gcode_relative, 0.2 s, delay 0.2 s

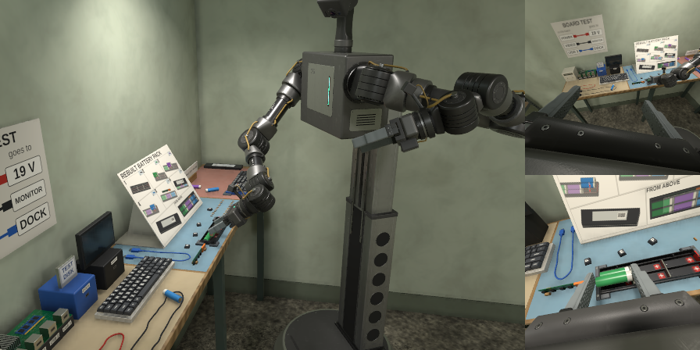R 532 25 58, 72 -38 -57, -47 -88 0, 64. L 283 564 470, 79 -47 -40, -60 -73 -32, 110. Base. Camera 773 1378 703, -28 -91 -31, -96 30 0

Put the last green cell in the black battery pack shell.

T1 G91 G1 X-0.3 Y-0.3 Z-7.2 A0.0 B0.0 C0.0 S54.8
